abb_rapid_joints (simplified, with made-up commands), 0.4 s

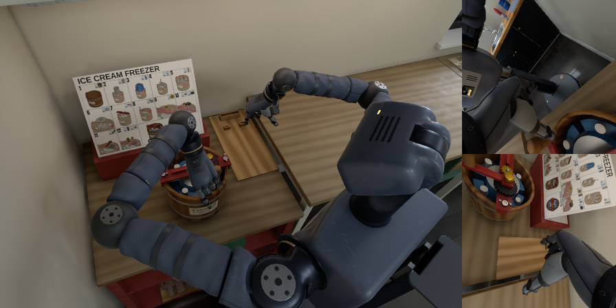R joints 81 49 -74 108 73 -82 17, 527 -198 283, -13 -27 -95, 77 57 -27, 68, tips 15 -10 124, 15 102 125, 6 44 74, -10 40 66, -21 39 60. L joints 94 35 -93 97 125 -105 -140, 419 133 286, -2 -25 -97, 93 -35 7, 70, tips 15 11 123, 15 -104 124, 6 -44 74, -9 -40 66, -21 -39 60. Torso joints 713. Base. Camera 24 408 1063, 45 -43 -78, -63 -78 6
T_ROB_R: MoveAbsJ [81.2,49.3,-74.1,107.6,73.5,-82.5,16.8], v10, fine, tool0;
T_ROB_R: g_MoveTo 68.1;
T_ROB_R: Set_thumb [15.2,-10.2,123.6];
T_ROB_R: Set_index [15.0,102.0,124.9];
T_ROB_R: Set_middle [6.3,43.7,74.2];
T_ROB_R: Set_ring [-9.9,40.5,66.0];
T_ROB_R: Set_little [-21.1,38.9,59.9];
T_ROB_L: MoveAbsJ [93.8,34.8,-92.9,97.0,124.5,-105.3,-139.7], v10, fine, tool0;
T_ROB_L: g_MoveTo 69.7;
T_ROB_L: Set_thumb [15.4,10.7,123.3];
T_ROB_L: Set_index [15.4,-104.0,124.3];
T_ROB_L: Set_middle [6.0,-43.8,74.3];
T_ROB_L: Set_ring [-9.5,-40.2,66.5];
T_ROB_L: Set_little [-21.0,-38.8,60.0];
Set_torso [712.9];
Set_base [0.0,0.0,0.0];

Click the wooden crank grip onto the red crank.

T_ROB_R: MoveAbsJ [80.8,49.4,-74.2,107.6,73.2,-82.1,16.8], v10, fine, tool0;
T_ROB_R: Set_thumb [14.5,-9.6,123.9];
T_ROB_R: Set_index [14.8,103.0,124.5];
T_ROB_R: Set_ring [-9.9,40.5,65.3];
T_ROB_R: Set_little [-20.9,38.8,59.9];
T_ROB_L: MoveAbsJ [97.8,28.3,-93.4,94.8,127.2,-101.8,-122.2], v150, fine, tool0;
T_ROB_L: g_MoveTo 69.1;
T_ROB_L: Set_thumb [15.2,10.7,123.3];
T_ROB_L: Set_index [15.1,-103.5,125.0];
T_ROB_L: Set_middle [6.3,-43.4,74.8];
T_ROB_L: Set_ring [-9.5,-40.2,66.4];
T_ROB_L: Set_little [-20.8,-38.8,59.9];
Set_torso [716.1];
